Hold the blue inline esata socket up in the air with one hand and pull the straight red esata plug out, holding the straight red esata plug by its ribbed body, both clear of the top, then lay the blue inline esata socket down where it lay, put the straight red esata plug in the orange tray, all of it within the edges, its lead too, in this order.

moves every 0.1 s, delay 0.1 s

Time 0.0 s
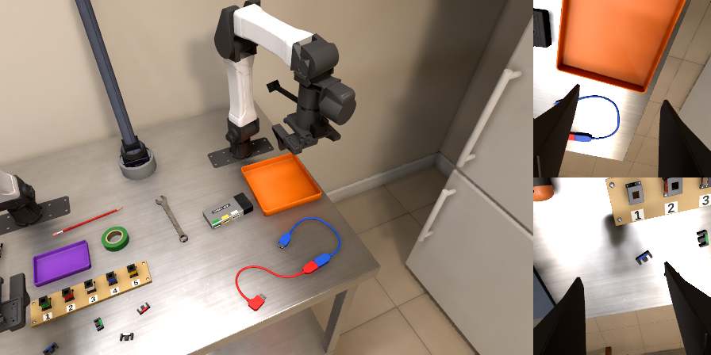C547 R381668324500600500591500541075 L520656424500600500591500541075

hold
R505499502500501498500 L500502496500497500500
R513498505499504494500 L501504491500493500495
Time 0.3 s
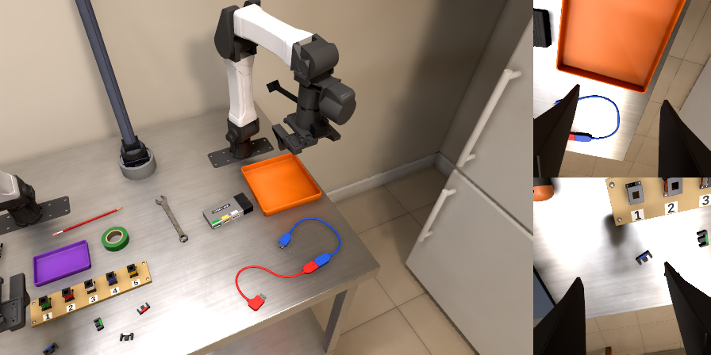C547 R382668324501600500591499541075 L520656424500600500591500541075

R526495510497508488500 L503509482500486500500
R541492517495512481497 L505515471500477500496
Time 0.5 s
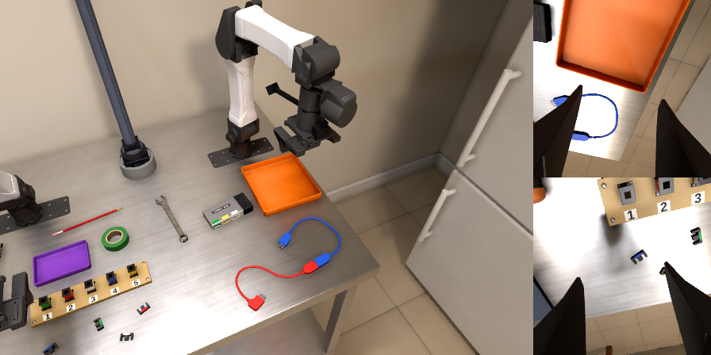C547 R384668325505600499592496538075 L520657422499600500589501545070

R553489523494516475500 L507520462500470500500
R559487525494518472495 L509521458500466500496
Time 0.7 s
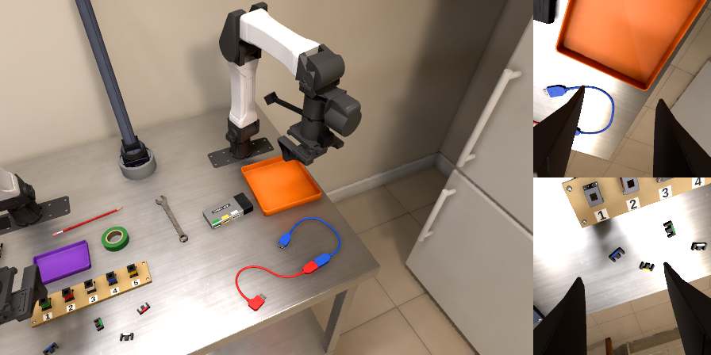C547 R393666328518598494594485531072 L521660416500600500580500560066

R561487525494518471500 L510522456500465500500
R562489526493518470496 L509523455500465500497
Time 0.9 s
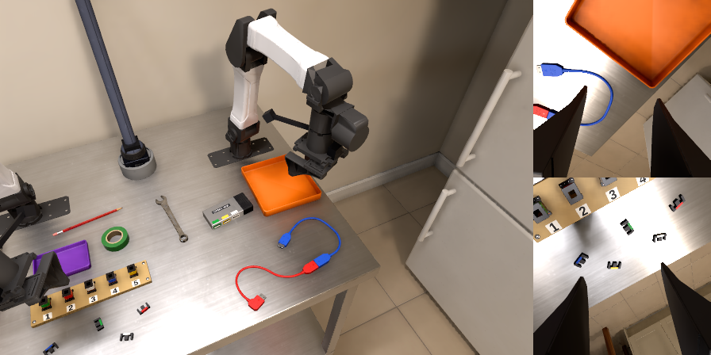C547 R404664333534593487593469521069 L523664408500600500565500576062

R562491527493518470500 L508523455500465500500
R562493528494519470496 L508523455500464500496
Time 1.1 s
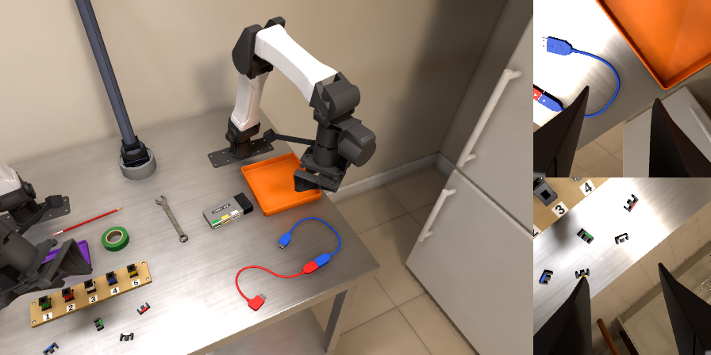C547 R415662337549584477587453512065 L524669400500600499547501589059

R562495528494519470500 L509522454501464500500
R561497527494518471495 L508521454501465500496
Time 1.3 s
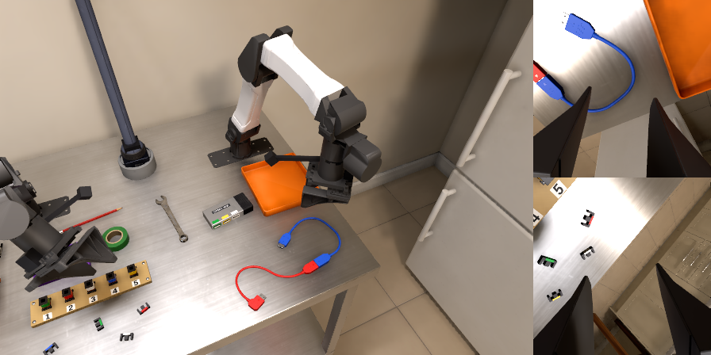C547 R427661342561572467577437505061 L526673391500600499524501597055

R560500526493518470500 L508522454500465500500
R560504527493518470492 L508523454500464500496
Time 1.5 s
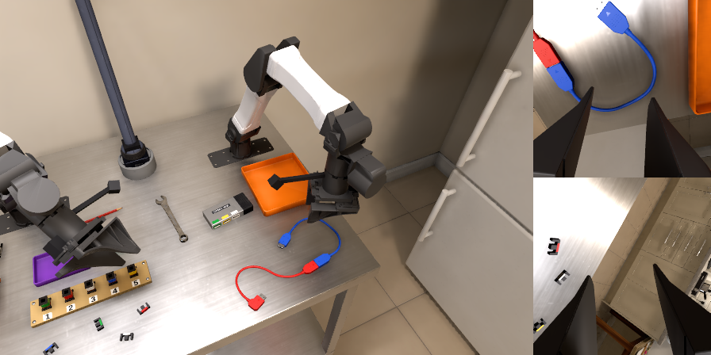C547 R439661347569559457565424499056 L527677383500600500502500600051

R560507527494519470500 L508523455500465500500
R560509527494519470491 L507522457500466500500
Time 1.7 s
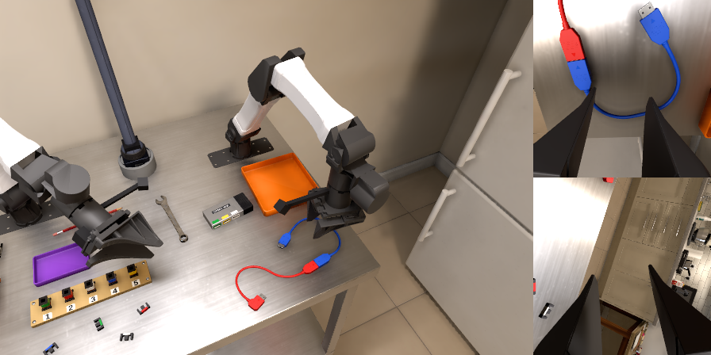C547 R450662351572542446549413497048 L528681374500600500479500598047

R557510526494518470500 L506519464500472500500
R555511526494517471497 L505514474500480500500
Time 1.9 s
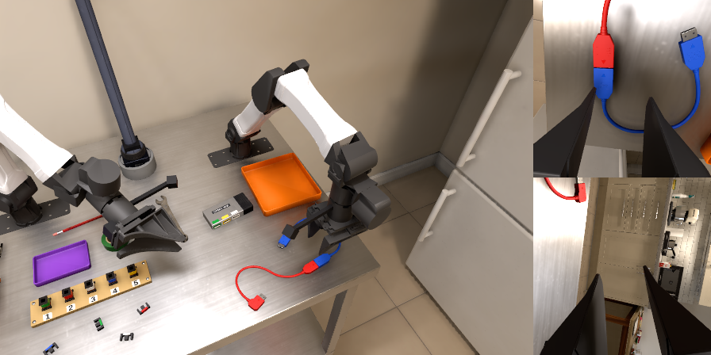C547 R461663356572526435531405496039 L530685366500600499459501591047

R544510521495514476500 L503508485501488500500
R531508516496511483500
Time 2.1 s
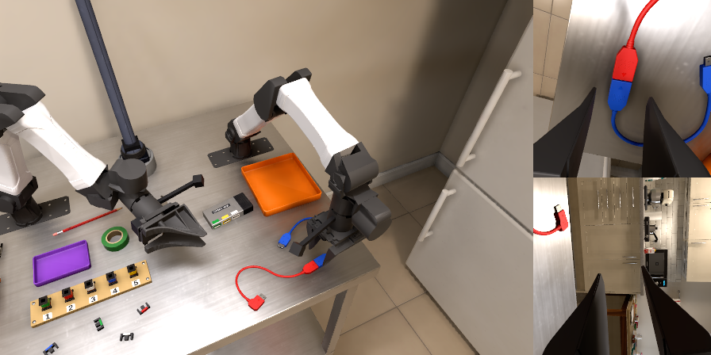C547 R471665360568510427512401498036 L530687362500600499449501586047

R517505509498507490500 L500501498
R508503505
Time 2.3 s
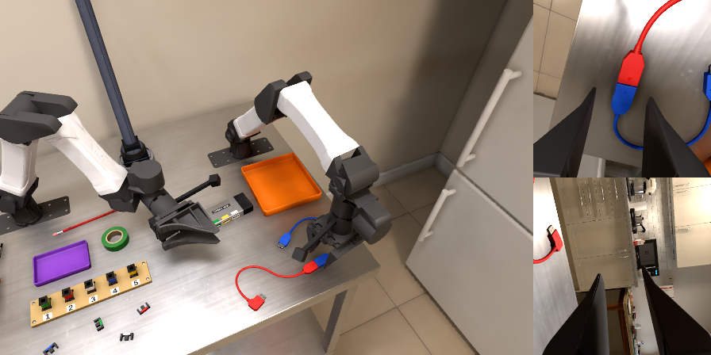C547 R477666363563502423502400500036 L530688361500600500446500584047

hold
L500501500500500500500
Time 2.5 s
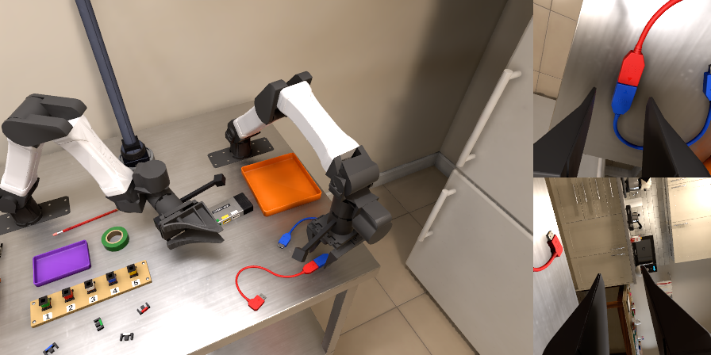C547 R478667363562500422500400500036 L530687361500600500446500584047

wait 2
L501503502500501500500
L504508505500502500495
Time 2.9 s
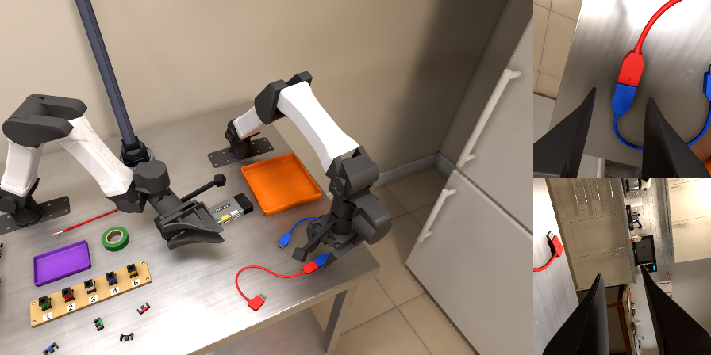C547 R478667364562500422500400500036 L530688361500600500446500584047

L506514507499503500500
L507521508499504500500
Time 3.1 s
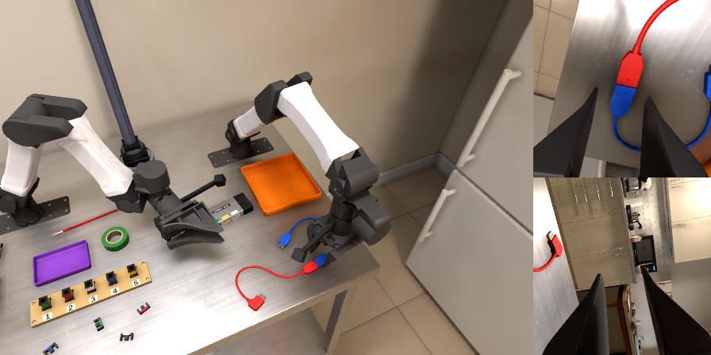C547 R478667364562500422500400500036 L531689362500600500447500585042

L505521506
L503516503
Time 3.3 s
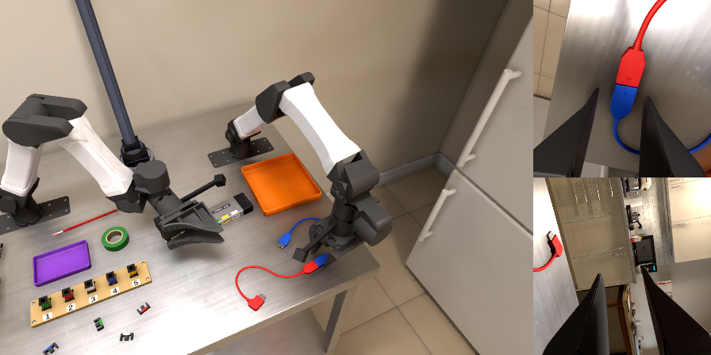C547 R478667364562500422500400500036 L532693363500600500449500586042

L501510501
L500506500500500501497
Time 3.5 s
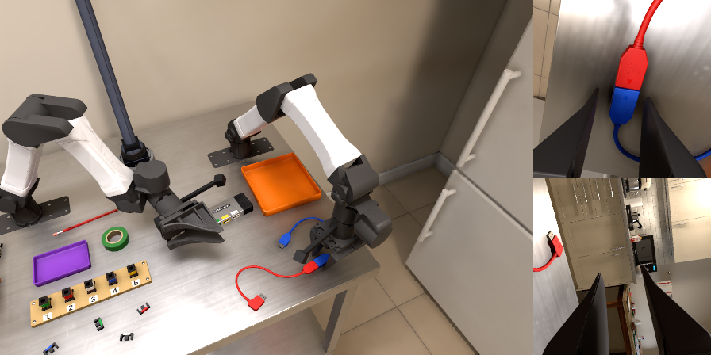C547 R478667364562500422500400500036 L533696364500600499450501587042

L500502500500500501497
hold
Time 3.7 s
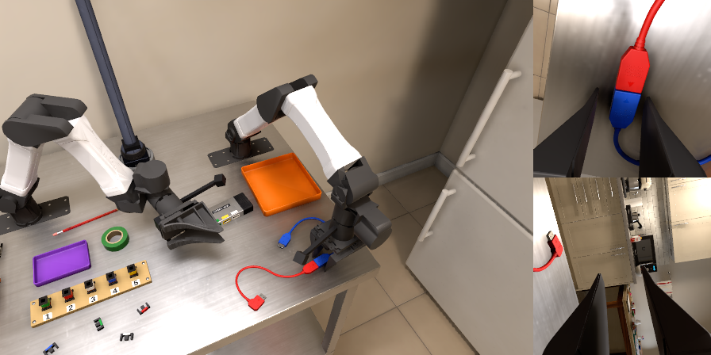C547 R478667364562500422500400500036 L533697364500600499450501587042

L500501500500500500460
L500501500500500500460
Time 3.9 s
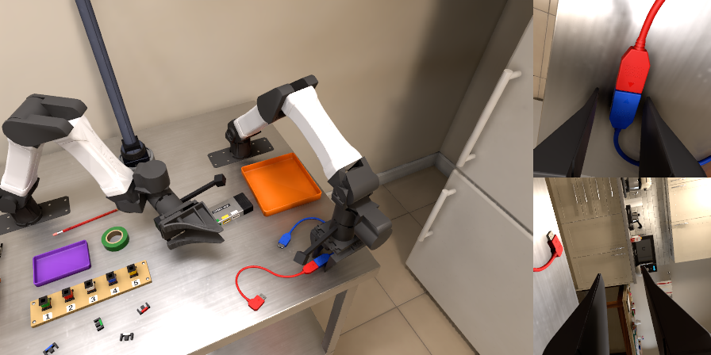C547 R478667364562500422500400500036 L533697364499600497448502586042

L500501500500500500467
L500501500
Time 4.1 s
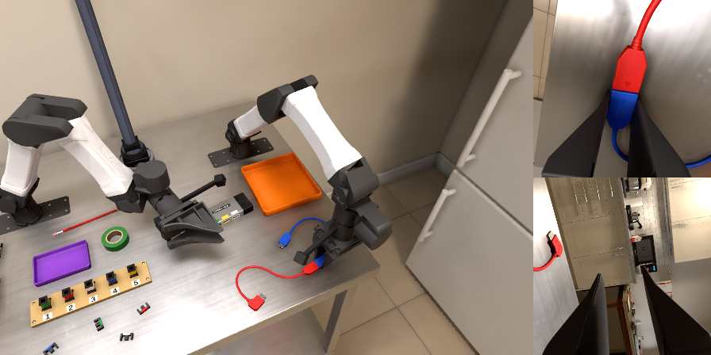C547 R478667364562500422500400500036 L533697364500600499450501587022

R505500501 L500498500
R513500504 L500492501
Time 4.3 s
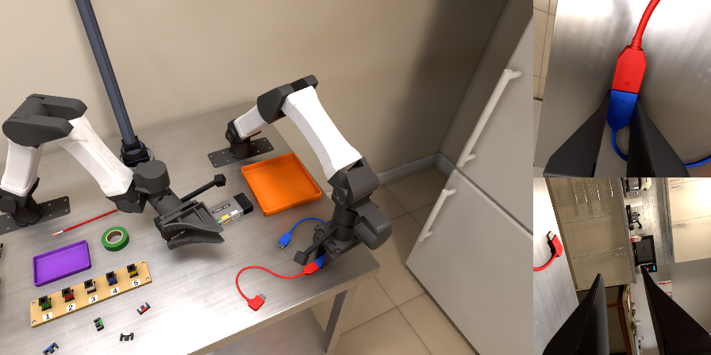C547 R478667364562500422500400500036 L533697364500600499450501587021

R524501508500501500500 L499481501
R536502513500502500500 L495469501500501500500
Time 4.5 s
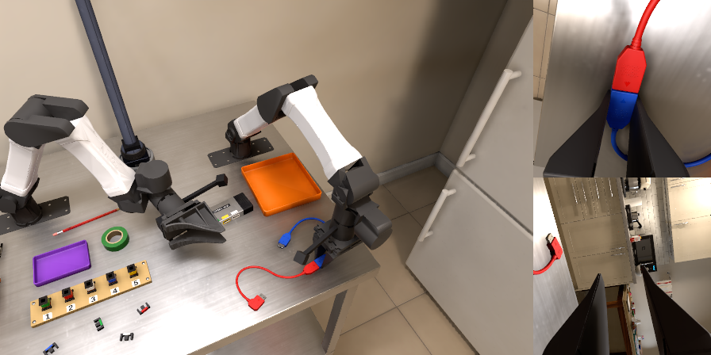C547 R480667364562500422500400500036 L533696364500600499450501587021

R545503516500503500500 L488462504500502500500
R549503516500503500500 L477461507500503500500
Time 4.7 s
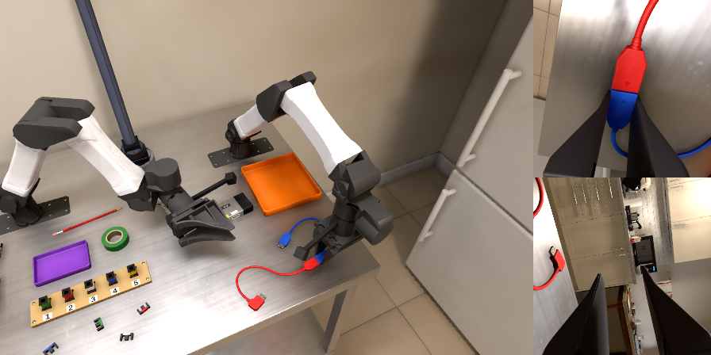C547 R486667366561500421500400500036 L532691364500600499450501587021

R543503514 L469465509500504500500
R533503511500502501500 L466469509500504500500
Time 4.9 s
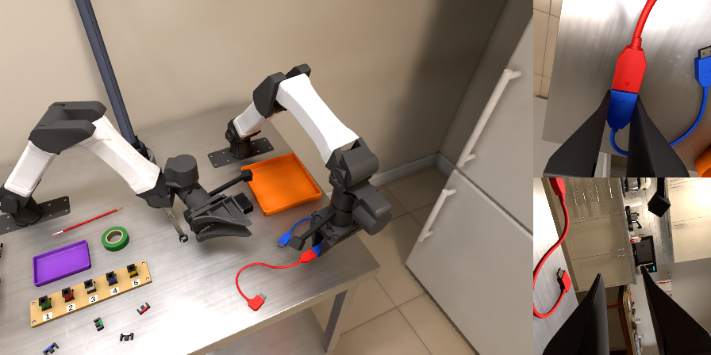C547 R495667369560500420500400500036 L529684365500600499452500588021

R521502508 L470476508501503500500
L478484505501502499500
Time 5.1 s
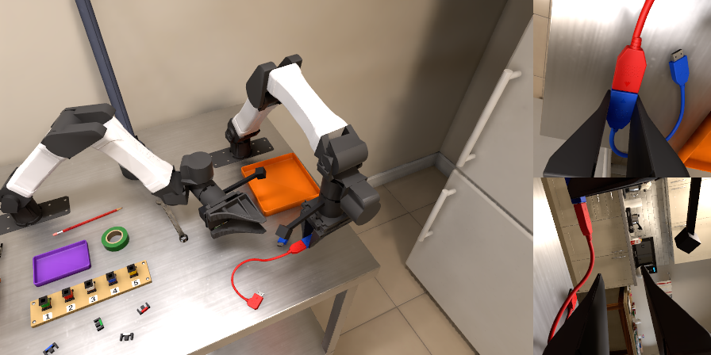C547 R502668371559500419500400500036 L522678367499600499455501589021

L487492503
R501501500 L494496502500501500500
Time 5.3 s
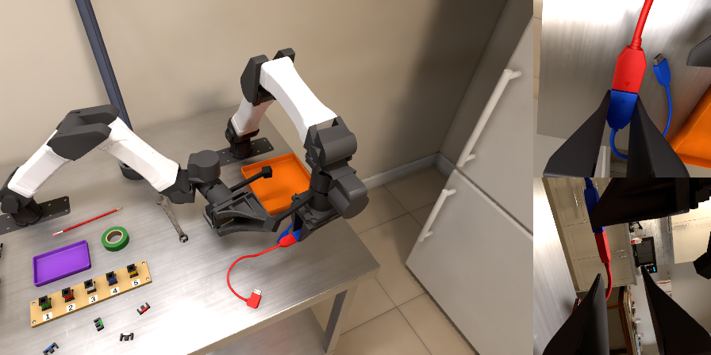C547 R504668372559500419500400500036 L518675368500600500456500590021

hold
hold
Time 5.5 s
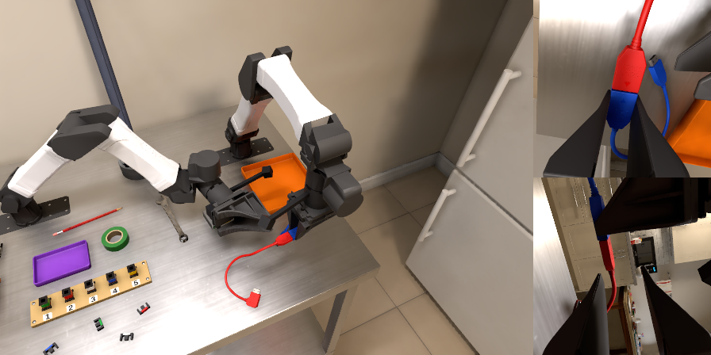C547 R504668372559500419500400500036 L517674369500600500456500590021

hold
R502504498500500500500
R505507495502500499500
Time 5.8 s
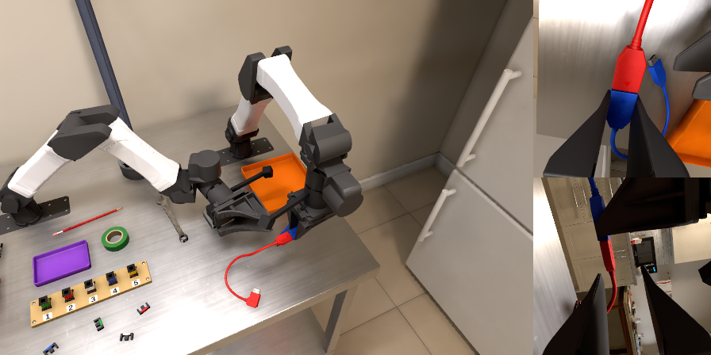C547 R504668372559500419500400500036 L517674369500600500457500590021

R510510492503500498500
R515510486504500498496
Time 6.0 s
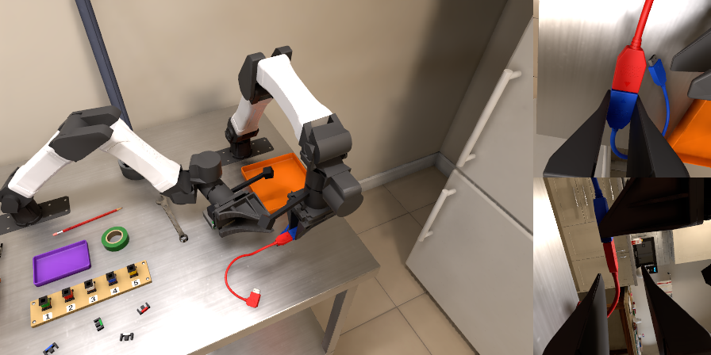C547 R505669371559501419500400499036 L517674369500600500457500590021

R516509483503500499500
R514505483
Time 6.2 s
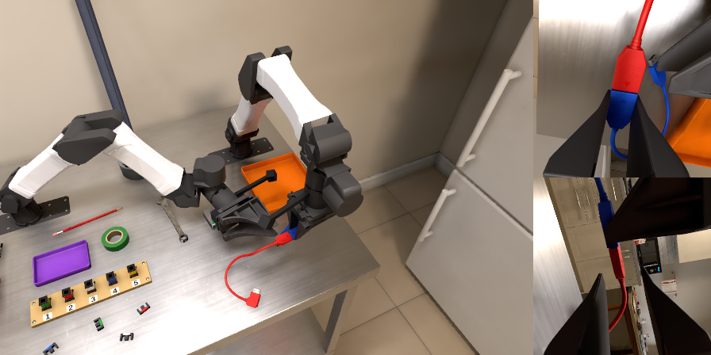C547 R508671369559502419498400497032 L517674369500600500457500590021

R510502487
R507501491
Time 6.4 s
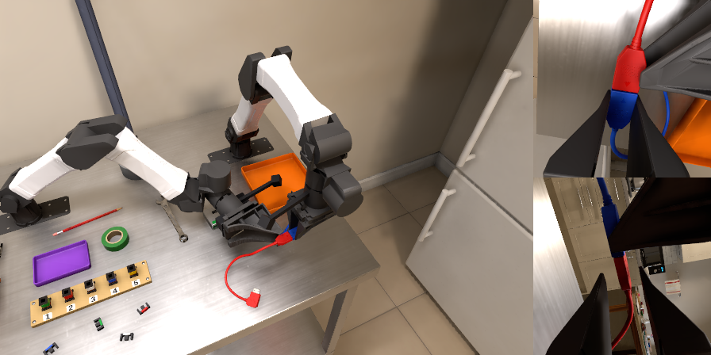C547 R510672366559502419498400495032 L517674369500600500456500590021

hold
hold
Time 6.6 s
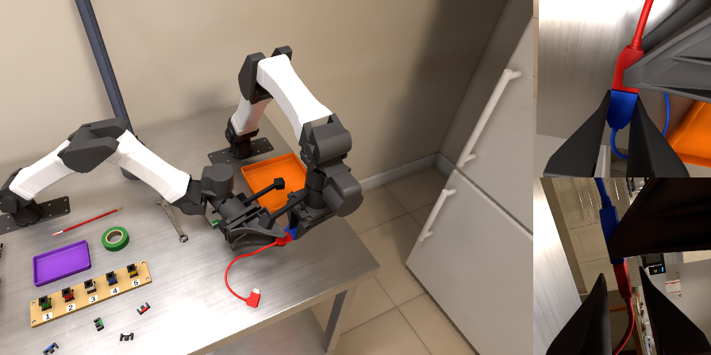C547 R512672364559502419498400495032 L517674369500600500457500590021

hold
R501502500501499500468
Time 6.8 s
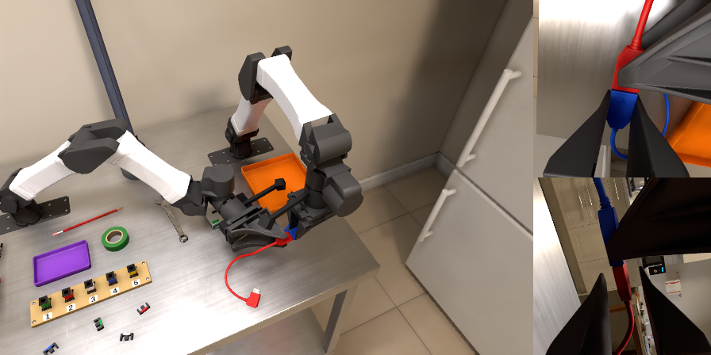C547 R512672363558502419498400495032 L517674369500600500456500590021

hold
hold
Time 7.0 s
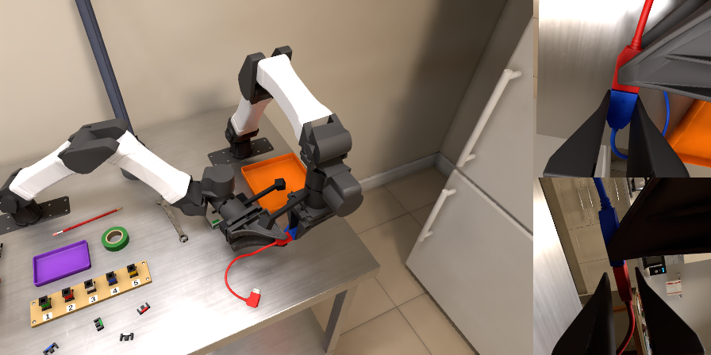C547 R512672363559503419497400495013 L517674369500600500457500590021

R500502500500500501500
R497503496500503501500 L503500502501500498500
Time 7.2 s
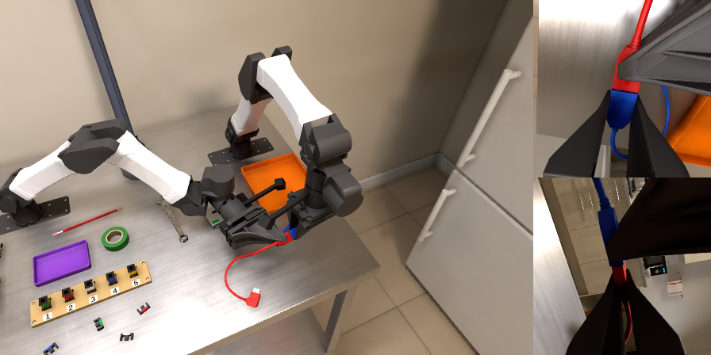C547 R512671363559503419497400495009 L517674369500600500456500590021

R492505488500507502500 L510501506503499494500
R487506481499511502500 L518502510505499491500
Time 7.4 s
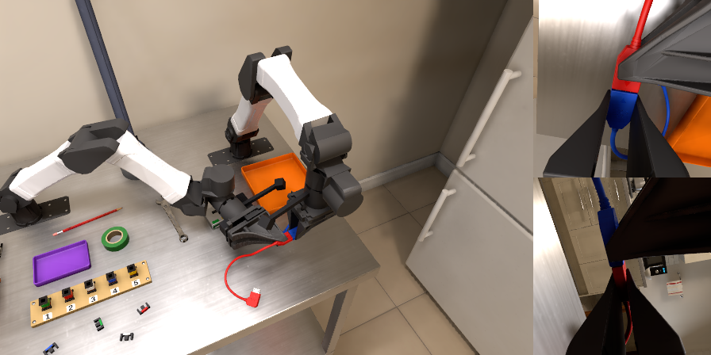C547 R512671363558503419497400495008 L517674369501600500456500590021

R481507474499516503500 L526503514507499487500
R475508468499520504500 L533503517509498483500
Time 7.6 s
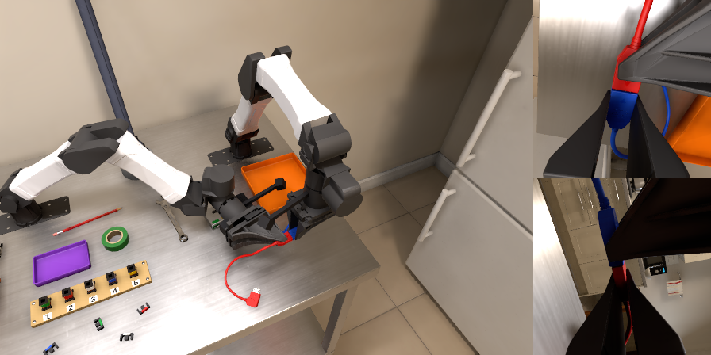C547 R512672362558502418497400495008 L518674369502600501456500590021

R469509463499524505500 L539504521511498480500
R465510459498527505500 L543505523512498477500
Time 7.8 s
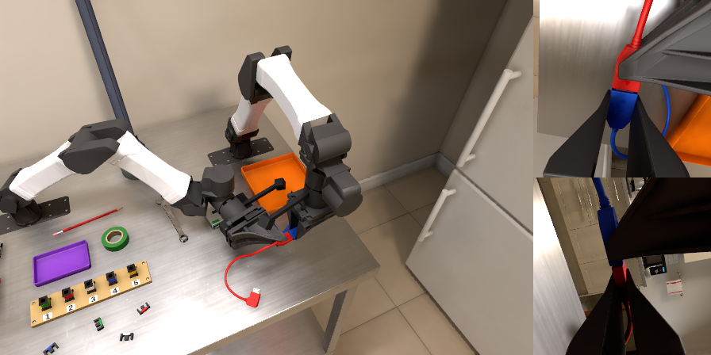C547 R511672362557503418497400494008 L518674369503600501456500590021

R464509459498527505500 L542503524512498478500
R477504478499517503500 L524500515508499487500
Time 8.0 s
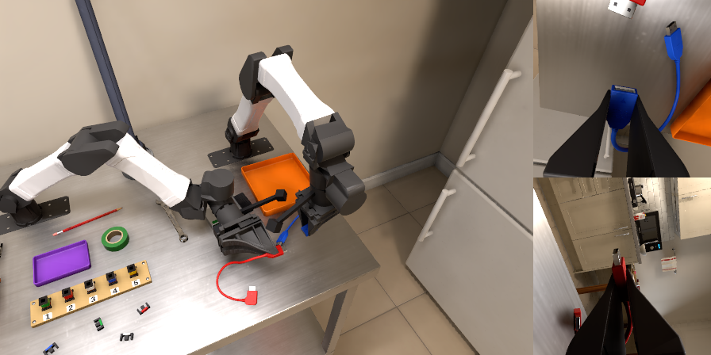C547 R505674353541503409499400496008 L527675373518598508455501589021

R485503488499510502500 L516499510506499491500
R490502492499507501500 L510499506
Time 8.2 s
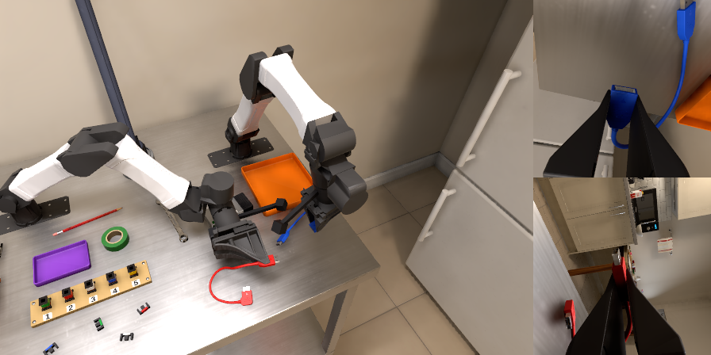C547 R501674350533503406500400496008 L531675375525596513454500589021

L506499504502500497500
hold
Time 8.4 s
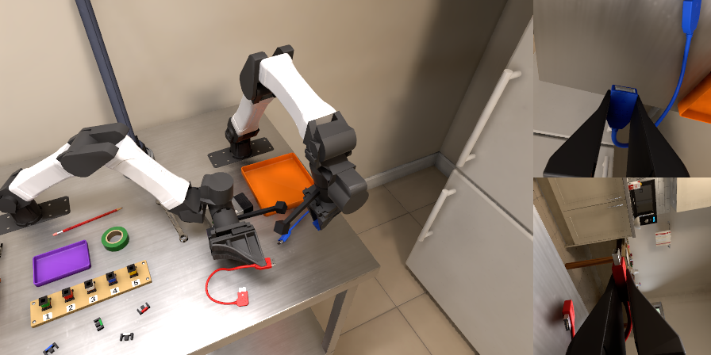C547 R499675349530503405501400497008 L532675376528595514454500589021

L501500501
hold
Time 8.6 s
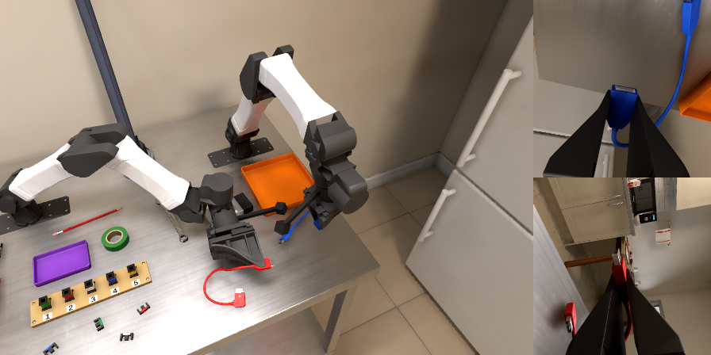C547 R499675349529503404500400497008 L533675376528595515454500589021

hold
hold
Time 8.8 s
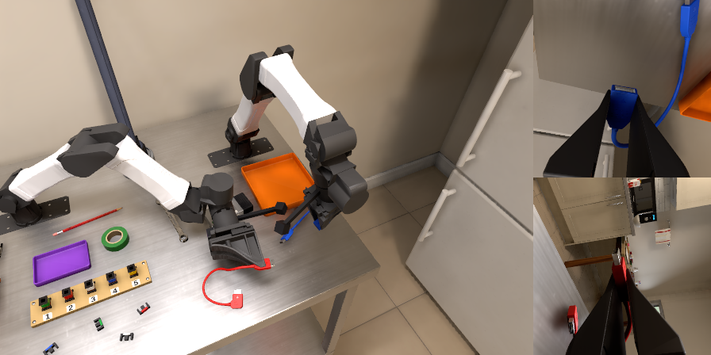C547 R499675349529503404500400497008 L533675376528595515454500589021

hold
hold
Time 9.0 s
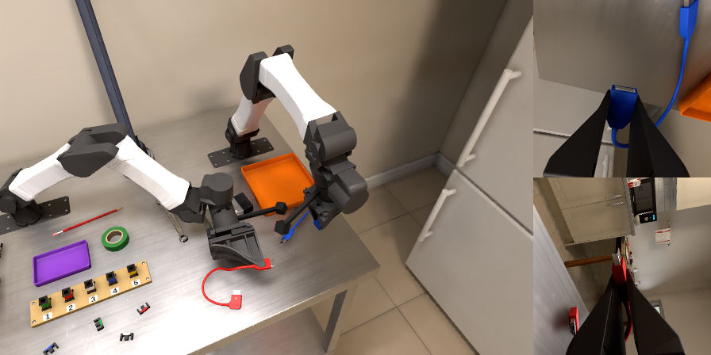C547 R499675349529503404500400497008 L533675377528595515454500589021

hold
hold
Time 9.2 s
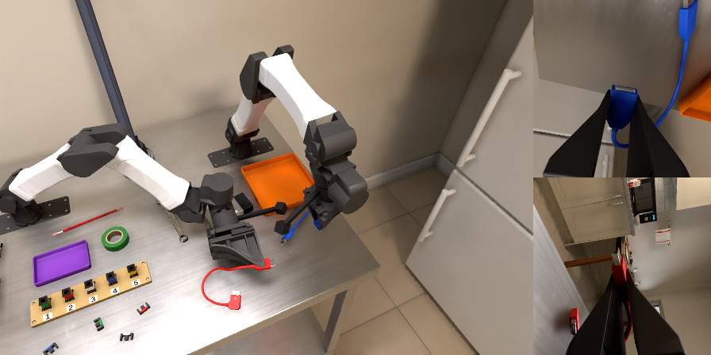C547 R499675349529503404500400497008 L533675377528595515454500589021

hold
hold
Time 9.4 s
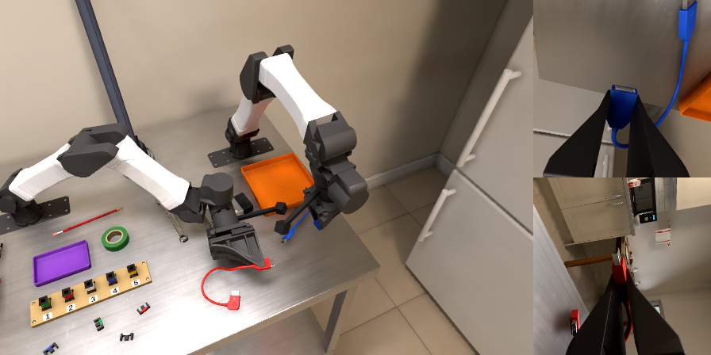C547 R499675349529503404500400497008 L533675376528595515454500589021

hold
hold
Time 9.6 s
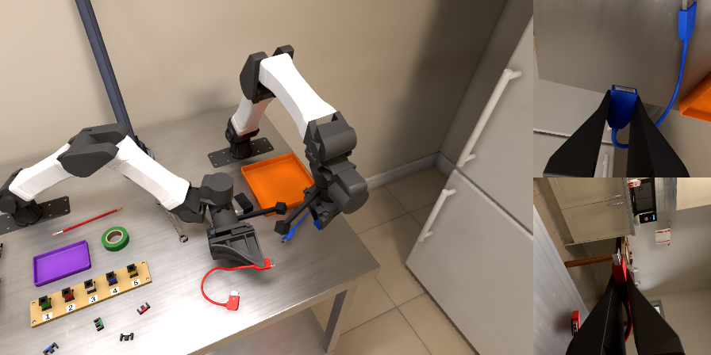C547 R499675349529503404500400497008 L533675376528595515454500589021

hold
hold
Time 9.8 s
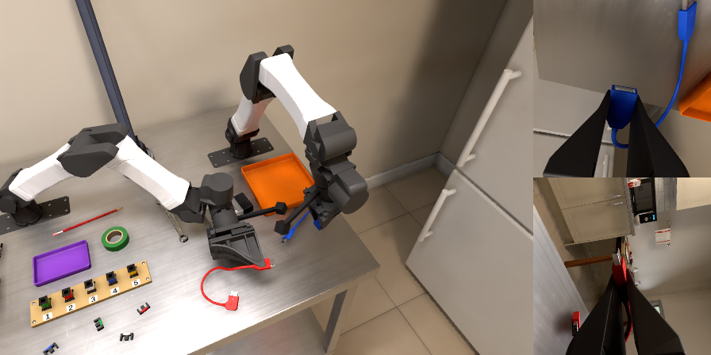C547 R499675349529503404500400497008 L533675376528595515454500589021

R497499500500498500500 L501504497499500502500
R494498500500495500500 L501510492497499505500
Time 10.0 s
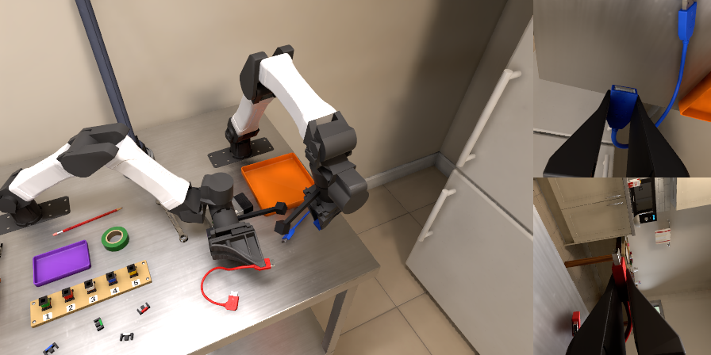C547 R499674349529503404500400497008 L533675376528595515454500589021

R489497501501490499500 L501520484494499510500
R485495502501485498500 L500527478492498514500
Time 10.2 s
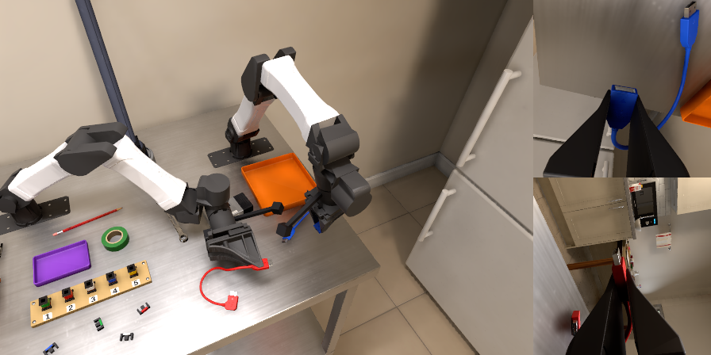C547 R498675349533503406501400497008 L533677375524596513453500588021

R482494503501482497500 L500533474491498516500
R482494504501482497500 L500535474491498516500
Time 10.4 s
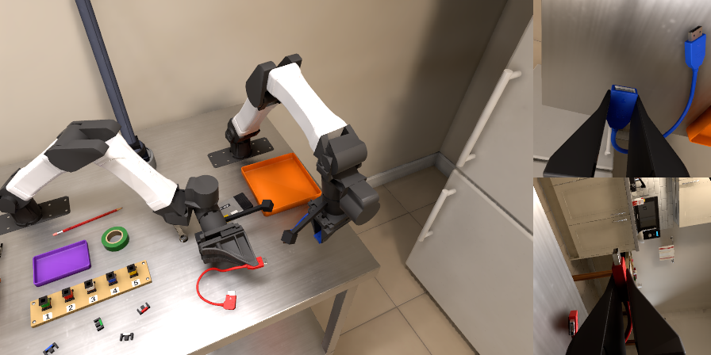C547 R495674350543503410500400496008 L533683370515599507452501588021

R486495504501485497500 L500534481493499512500
R490496504501490498500 L500529490
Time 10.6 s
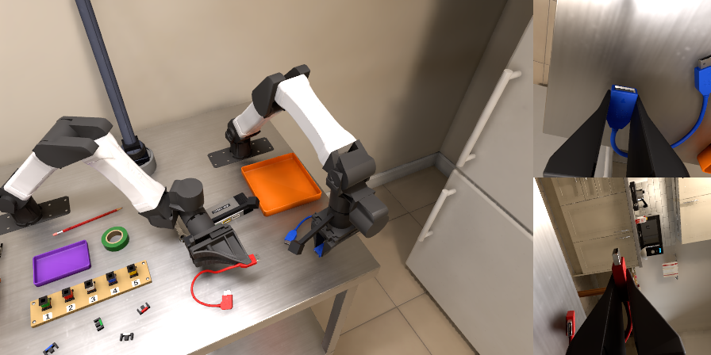C547 R492673351553503415499400496008 L533689365504600502451501587021

L499522496
R498498501500498499500 L499515499500500501517
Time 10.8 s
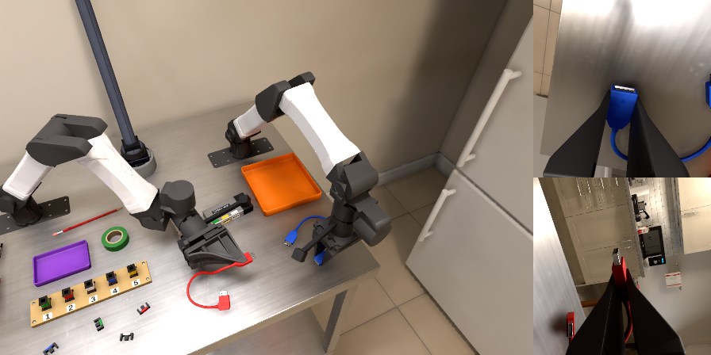C547 R490673351558503419498400495008 L532694364502600500451501587021

L500508500
hold
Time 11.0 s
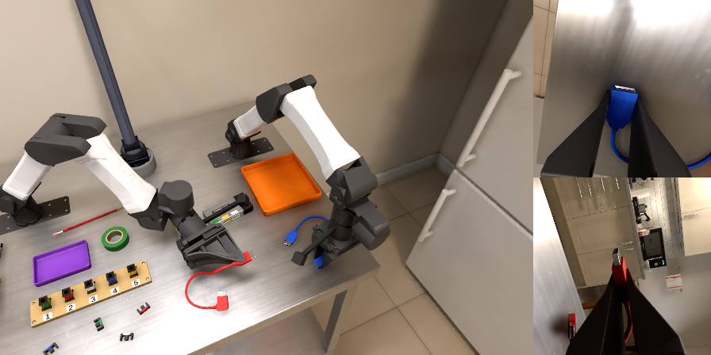C547 R490673351559503419498400495008 L533697364501600500451500587035

hold
L500500500
